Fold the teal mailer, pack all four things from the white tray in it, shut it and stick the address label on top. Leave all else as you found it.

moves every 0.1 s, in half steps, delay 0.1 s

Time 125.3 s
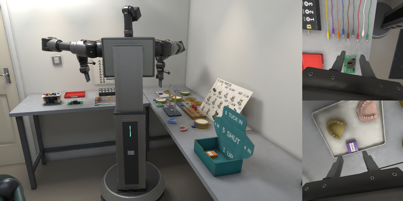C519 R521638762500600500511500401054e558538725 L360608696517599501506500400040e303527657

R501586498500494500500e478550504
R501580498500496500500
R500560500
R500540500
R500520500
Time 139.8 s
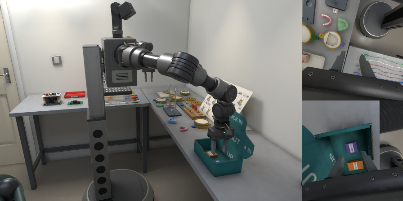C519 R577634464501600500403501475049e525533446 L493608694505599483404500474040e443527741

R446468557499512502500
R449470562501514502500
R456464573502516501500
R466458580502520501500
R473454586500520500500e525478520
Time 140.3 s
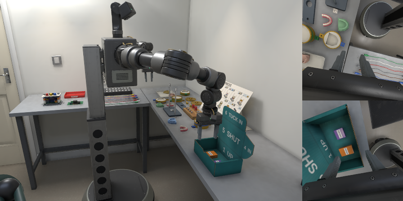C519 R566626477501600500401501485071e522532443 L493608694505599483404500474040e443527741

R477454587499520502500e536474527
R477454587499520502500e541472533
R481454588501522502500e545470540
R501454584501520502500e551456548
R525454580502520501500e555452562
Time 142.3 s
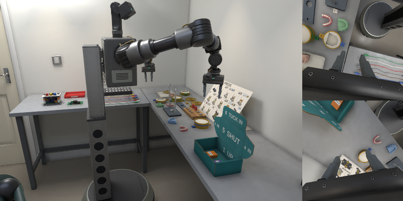C519 R585593534500600500407500536071e552504487 L493608693505599484404500474040e443527741

B502500507
B504500515
B506500522
R503500503 B507500530
B509500537
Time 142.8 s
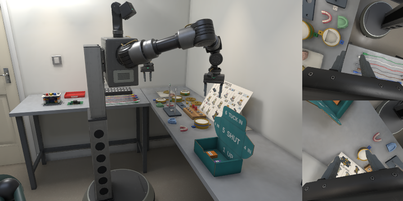C519 R589593542500600501405500531071e559504495 L489608697505599484405500469040e435527742

R499498504 L498500501 B511500544
L498500501 B512501550
R499500502 L498500501 B514501557
B515501562
B517501567
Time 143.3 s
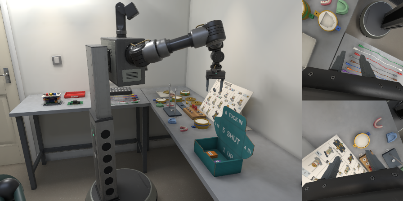C519 R599593574500600501401500513071e580504524 L472608707508599485412500452040e409527741

R499500502 B518501571
B518501575
R499500502 B519502579
B520502581
R498498501 B521502582
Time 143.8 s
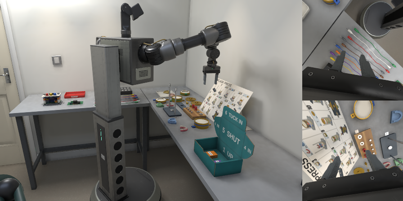C519 R604593618500600501401500488071e596504561 L447608716512599488427500432040e381527735

B520502582
R500498500500498500500 B520502584
B520502583
B521502582
L498500499 B520502580
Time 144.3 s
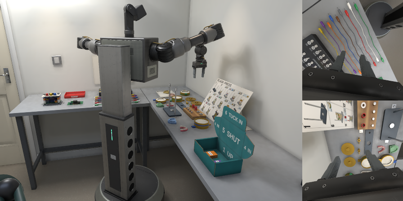C519 R591593679500600500411500454071e603504628 L411608718515599492454500411040e339527710

B520502579
B518502575
B517502570
B516502568
R501500496 B515502562
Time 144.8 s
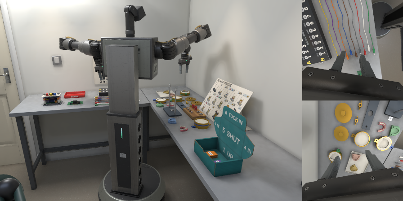C519 R566593724500600500428500431071e593504677 L382608710517599497482500402040e316527683

B514501556
B513501550
B511501544
L502498501 B509501539
B507501532
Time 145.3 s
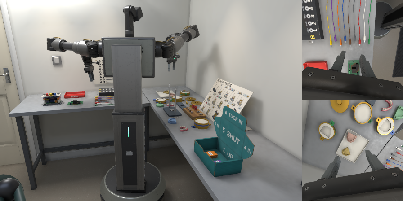C519 R542593749500600500442500418071e579504706 L365608700517598500501500400040e305527662

B505501524
R502498499500502500500 L502500499 B503501516
R505500497 L504500501 B502501509
hold
hold
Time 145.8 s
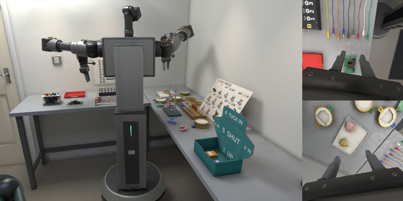C519 R534593756500600500447500415071e574504714 L359608696517599501507500400040e303527657

hold
hold
R503542518 B500500500
R510586536500502500500
R516612546
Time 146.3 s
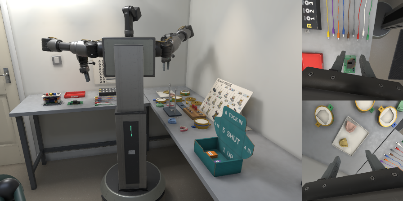C519 R534598758500600500447500415071e573509717 L359608696517598501507500400040e303527656

R515612548
R514610546e468564530
R512608545502502501500e464574529
R512606545e464588525
R512602543
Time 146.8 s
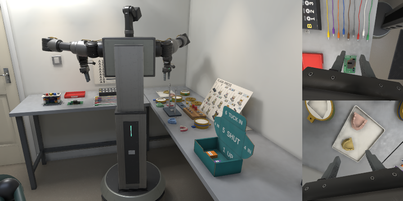C519 R537623768500600500446499416071e566523723 L360608696517599501507500400040e303527657

R509568528
R505528512
hold
R501498498501500498500
hold
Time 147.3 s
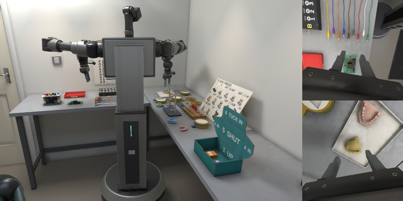C519 R539637774500600500445500416071e561535726 L360608696517599501507500400040e303528657

hold
R502542501
R502580499
R502592499
R501572502
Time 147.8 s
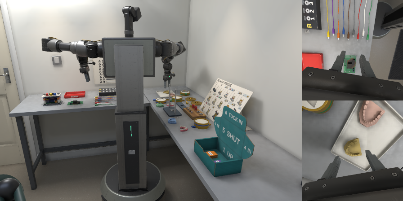C519 R539647774500600500446500416071e558544727 L359608696517599501507500400040e303528656

R500548500
R499530498
hold
R502504501500502500500
hold
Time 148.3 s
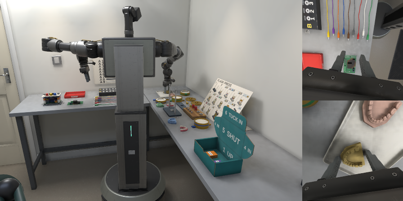C519 R539656774500600500446500416071e555550727 L359608696517599501507500400040e303528656

R500500500500500500496
hold
R500498500500500500496
hold
R500500500500500500496
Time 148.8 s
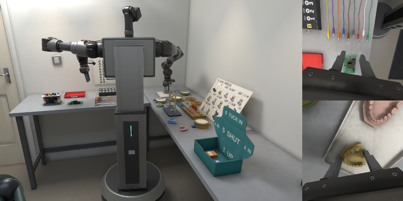C519 R540656774500600500445500416062e555550727 L359608696517599501507500400040e303528656

hold
R501500498500500500496
hold
R500500500
hold
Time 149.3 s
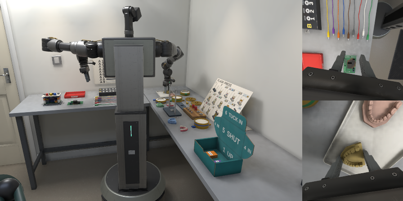C519 R540656774500600500445500416058e555550727 L360608696517599501507500400040e303528656

hold
hold
R500498500
R500486500
R500468500
R500436500
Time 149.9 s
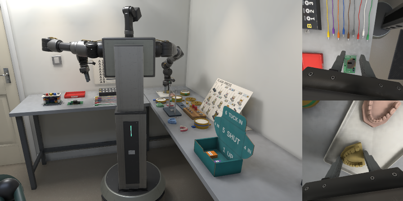C519 R540654774500600500445500416058e556548727 L360608696517599501507500400040e303528656

R501416498e523434500
R500434500
R501472498
hold
hold
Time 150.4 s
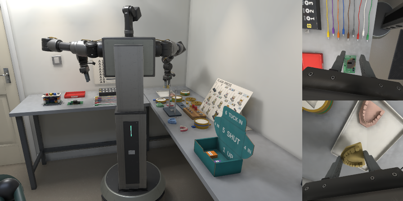C519 R540642774500600500445500416058e560539726 L359608696517599501507500400040e303527657

hold
hold
R495466476500476500500
R491434452500450500500
R491416437500436500500
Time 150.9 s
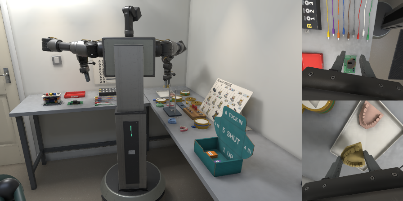C519 R539636770500600500459500409058e564533725 L359608697517599501507500400040e303527657

R490418433500436500500
R490418435500436500500
R489418437498436499500e542450469
R489418437498436499500e539450467
R489416437498434501500
